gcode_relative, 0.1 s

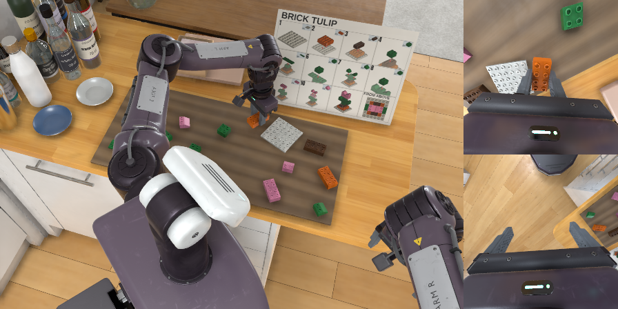R 408 -174 323, 0 0 -100, 0 100 0, 110. L 525 424 66, 0 0 -100, -2 100 0, 30. Base. Camera -20 -232 1176, 30 45 -84, 83 -56 0

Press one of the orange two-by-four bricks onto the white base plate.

T2 G91 G1 X11.8 Y-13.4 Z-3.0 A-0.2 B0.0 C4.0 S19.3
